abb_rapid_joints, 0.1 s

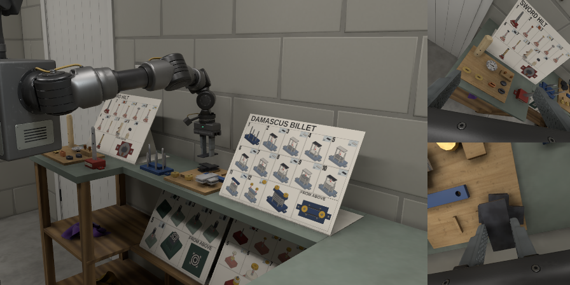R joints 100 20 -122 49 -75 23 133, 667 -344 904, 0 -4 -100, 24 97 -4, 35. L joints 33 147 -40 144 -5 12 -32, 351 426 1175, 73 -23 -64, 2 -93 36, 110. Torso joints 697. Base. Camera -618 -1226 1306, 81 54 -23, 56 -83 1
T_ROB_R: MoveAbsJ [99.8,20.4,-122.0,49.0,-75.1,23.4,133.0], vmax, fine, tool0;
T_ROB_R: g_MoveTo 35.3;
T_ROB_L: MoveAbsJ [33.4,146.6,-40.2,143.7,-5.0,12.3,-32.1], vmax, fine, tool0;
T_ROB_L: g_MoveTo 110.0;
Set_torso [696.8];
Set_base [0.0,0.0,0.0];

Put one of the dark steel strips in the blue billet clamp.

T_ROB_R: MoveAbsJ [102.0,21.4,-121.5,54.6,-75.1,22.7,127.8], vmax, fine, tool0;
T_ROB_R: g_MoveTo 25.6;
T_ROB_L: MoveAbsJ [33.5,146.6,-40.2,143.8,-5.0,12.3,-32.2], vmax, fine, tool0;
